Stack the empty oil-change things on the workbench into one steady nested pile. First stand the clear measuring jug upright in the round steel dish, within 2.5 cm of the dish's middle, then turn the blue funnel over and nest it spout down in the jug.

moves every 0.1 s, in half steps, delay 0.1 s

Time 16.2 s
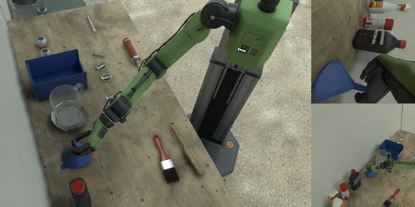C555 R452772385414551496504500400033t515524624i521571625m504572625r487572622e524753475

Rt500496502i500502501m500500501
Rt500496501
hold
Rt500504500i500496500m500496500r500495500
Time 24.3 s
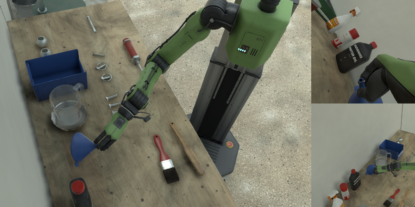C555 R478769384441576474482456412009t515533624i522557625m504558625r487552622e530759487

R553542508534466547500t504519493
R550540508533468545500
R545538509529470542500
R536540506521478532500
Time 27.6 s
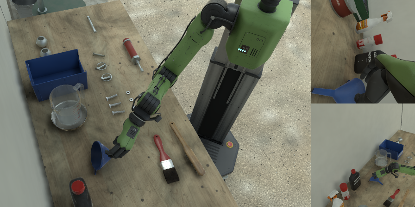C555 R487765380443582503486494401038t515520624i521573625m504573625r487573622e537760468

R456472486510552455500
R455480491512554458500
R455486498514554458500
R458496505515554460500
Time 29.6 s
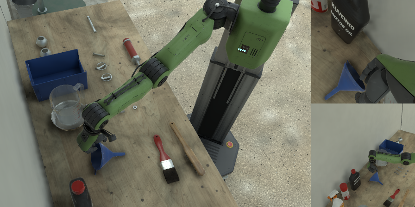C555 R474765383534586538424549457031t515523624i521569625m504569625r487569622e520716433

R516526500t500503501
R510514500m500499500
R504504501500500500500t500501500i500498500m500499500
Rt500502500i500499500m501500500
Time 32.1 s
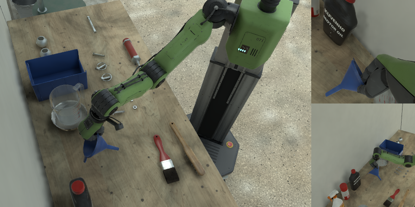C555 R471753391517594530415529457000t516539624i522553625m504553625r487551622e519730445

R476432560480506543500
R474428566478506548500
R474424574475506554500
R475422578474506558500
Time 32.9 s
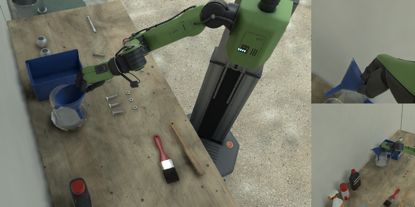C555 R458724419450587501418454466000t516539624i522553625m504553625r487551622e505734487

R479480565507504532500
R482500551513504522500
R485512540517504516500t500521491i498488495
R489516528516502510500
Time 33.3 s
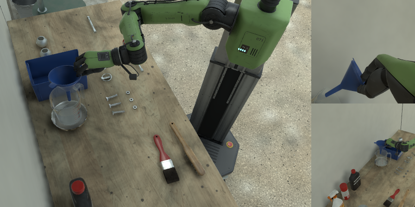C555 R453721432433574506429439465000t516539624i521553625m504553625r487551622e497713511

R493516521513502505500
R497510512508502502500
hold
hold
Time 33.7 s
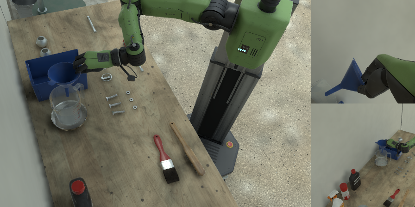C555 R452723436430570513431439461000t515539624i520553625m504553625r487551622e496703515

hold
R493514504509494506500
R486530507516488510500
R487550501519484508500
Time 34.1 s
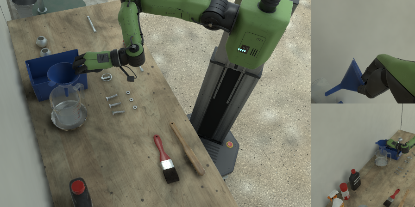C555 R450725437428568514434439456000t515539624i520553625m504553625r487551622e496700515

R493568494514484501500
R493576494509486496500
R490576498504492493500t499521491
R487566501502494492500
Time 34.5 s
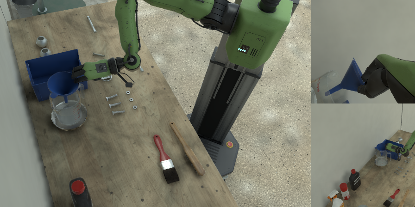C555 R448741436426566511440443444000t515539624i520553625m504553625r487551622e493677503

R488554499501496494500
R490540498500496498500
R493526496
R497512497
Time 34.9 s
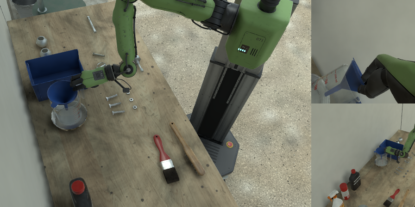C555 R446749435427567510441444442000t515539624i520553625m504553625r487551622e493674494

R500504500
hold
hold
R502498500t499516494i500490496m501496498r500498499
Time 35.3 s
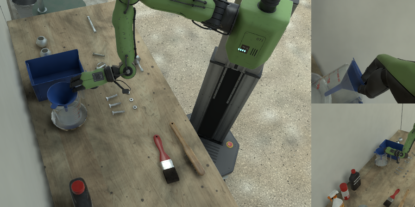C555 R445750435427568509441444442000t515539624i520553625m504553625r487551622e493673491

R504496501t500506498i500497499m500499499r500499500
R505494503t500499500i500501500m500501500r500501500
R505494503t500498500i500502500m500502500r500502500
R505496503t500497500i500503500m500503500r500504500
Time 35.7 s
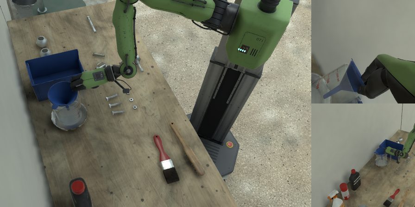C555 R446750436427568510440444442002t515537625i520554626m504555626r487551622e493673493

R506496501500500500500t500497500i500504500m500504500r500505500
R506496501t501489500i500512500m500511500r500514500
R507494504500502500500t500482500i500519500m500518500r500522500
R510490509t500476500i501524500m500520500r500525500
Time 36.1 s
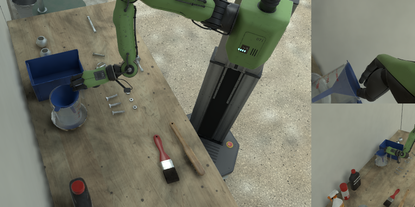C555 R447749436427568510440444442019t515529625i520563626m504564626r487562622e493674495

R516482510502504499500i501518500m500518500r501517500
R520470513502506500500r500510500
R523458516503508505500r500505500
R531444516503510505500
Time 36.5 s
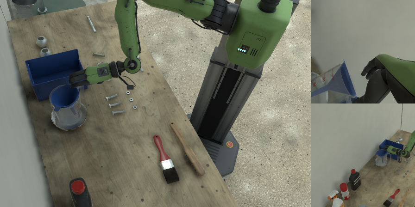C555 R451744439428568514438445444061t515509625i521585626m504584626r487585622e493678503

R538438515505512505500
R540442515503512507500
R533448516504512507500
R527458515504510507500
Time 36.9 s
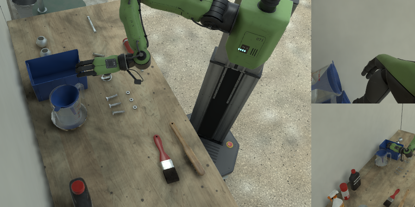C555 R458732442426564521436444448062t515508625i521585626m504585626r487586622e494688513

R522470513503508505500
R512484509
hold
R500500500
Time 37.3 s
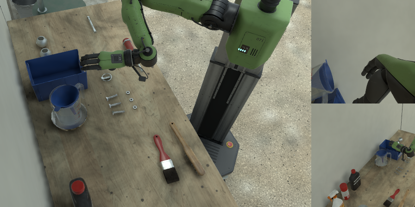C555 R462727445426562526435443450062t515508625i521585626m504585626r487586622e495691514

hold
R497500497496500499500
R480508489484506490500
R462516479470512481500
R446524469459518472500
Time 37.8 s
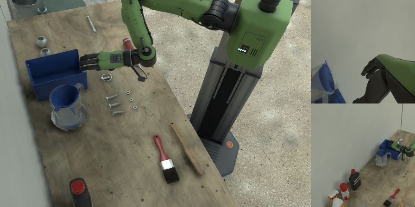C555 R460727444428565524433443453062t515508625i521585626m504585626r487586622e495695515

R440530459457522472500
R439532453460524470500
R443532452462526470500
R448532457467524474500
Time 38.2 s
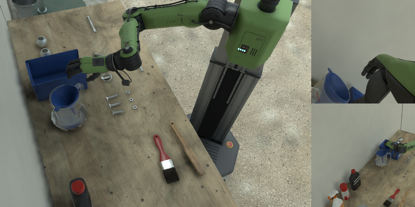C555 R449734436447584512416450481062t515508625i521585626m504585626r487586622e500723507

R457534465474522478500
R472536479485512486500
R490538491493502494500
R500532500
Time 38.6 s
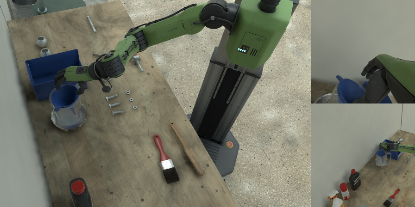C555 R441742427463593501407463502062t515508625i521585626m504585626r487586622e504732493

R503522503500498500500
R502512500
hold
hold
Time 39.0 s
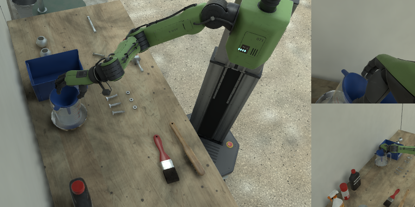C555 R441747427464593500407464501062t515508625i521585626m504585626r487586622e505734494

hold
hold
hold
R500498500
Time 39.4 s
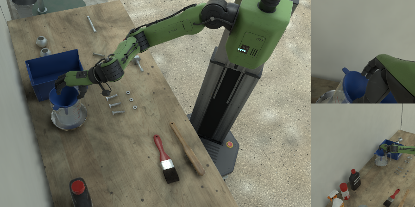C555 R441747427464593500407464501062t515508625i521585626m504585626r487586622e505734494

R500498500
hold
R502498500
hold
hold
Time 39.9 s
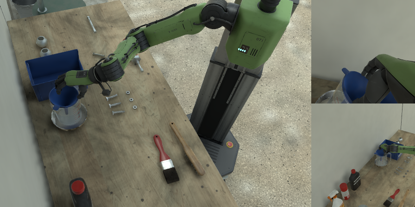C555 R441747427464593500407464501062t515508625i521585626m504585626r487586622e505734494

R502474499501500502500
R508446502501502504500
R527426506502502509500
R548426513502500511500
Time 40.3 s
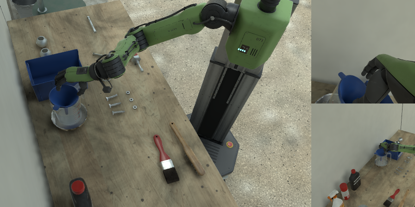C555 R442740427462592501408462501062t515508625i521585626m504585626r487586622e504732493

R557434520502500511500
R557448520502500511500
R551460518502498509500
R543468516501498506500
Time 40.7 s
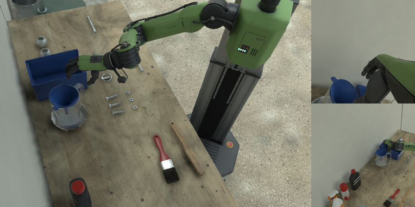C555 R454727431455589501411455500062t515508625i521585626m504585626r487586622e501728497

R534476512501500506500
R524482510
R513490505
R506498501
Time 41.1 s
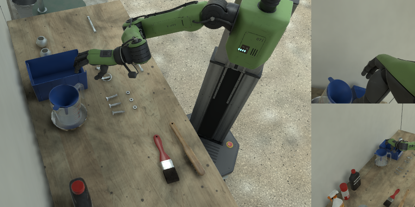C555 R460722434451587501413451500062t515508625i521585626m504585626r487586622e500725499

hold
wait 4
R498500500
hold
R500500500
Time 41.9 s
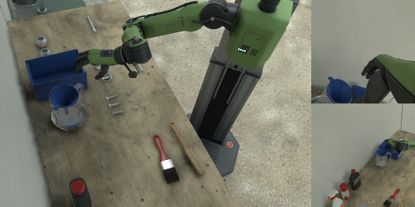C555 R460722434452587502413452500062t515508625i521585626m504585626r487586622e500725499

hold
hold
hold
hold
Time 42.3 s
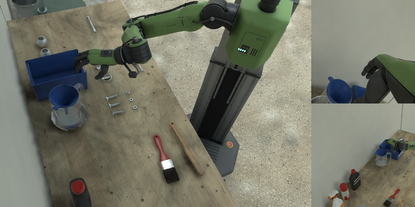C555 R460722434451587502413451500062t515508625i521585626m504585626r487586622e500725499

hold
hold
hold
hold
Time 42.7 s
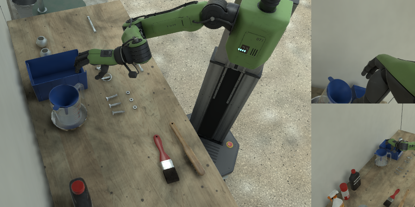C555 R460722434451587502413451500062t515508625i521585626m504585626r487586622e500725499

done
